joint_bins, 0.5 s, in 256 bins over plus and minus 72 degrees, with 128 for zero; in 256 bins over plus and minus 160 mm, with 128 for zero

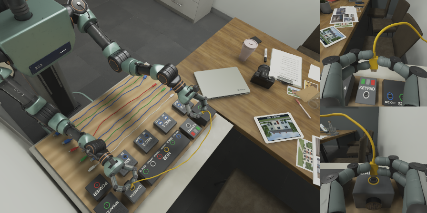R joints 28 -9 70 -47 -13 125, 798 -191 102, 100 -9 -3, -9 -99 7, 8, tips 0 -13 129, 12 10 130, -12 14 131. L joints 59 -3 60 -3 -54 92, 866 212 239, 90 0 -43, 0 -100 0, 8, tips 0 15 129, 12 -8 129, -12 -13 130. Torso joints 558. Base. Camera 937 -306 1006, -26 47 -84, 80 60 8

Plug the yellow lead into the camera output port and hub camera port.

128 128 124 114 130 142 0 128 129 127 128 126 127 128 127 127 128 128 128 128 128 128 0 128 128 128 128 128 128 128 128 128 128 128 128 128
